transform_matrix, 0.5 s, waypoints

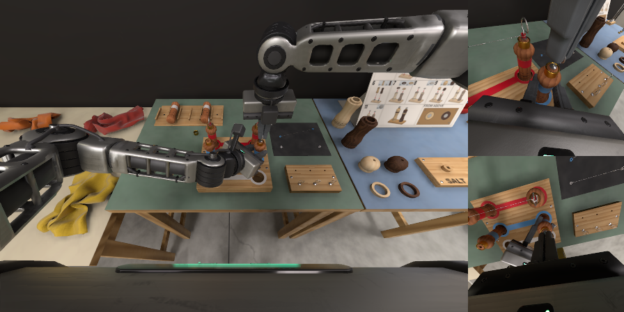R 413 -80 166, 0 -4 -100, -1 -100 4, 2. L 413 -80 89, 62 -63 -47, -71 -70 0, 27. Base. Head 0 55. Camera 112 0 486, 57 0 -82, 0 -100 0
right matrix: 1.000 -0.010 0.005 0.413 -0.009 -0.999 -0.038 -0.080 0.005 0.038 -0.999 0.166; gripper: 0.002
left matrix: 0.324 -0.715 0.620 0.413 -0.336 -0.700 -0.631 -0.080 0.884 -0.004 -0.467 0.089; gripper: 0.027
base: 0.000 0.000 0.000
head: 0.000 0.959

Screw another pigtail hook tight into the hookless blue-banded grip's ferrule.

right matrix: 0.999 -0.033 -0.003 0.412 -0.033 -0.999 -0.031 -0.080 -0.002 0.031 -1.000 0.166; gripper: 0.026
left matrix: 0.330 -0.702 0.631 0.413 -0.330 -0.712 -0.620 -0.081 0.884 -0.003 -0.467 0.089; gripper: 0.050
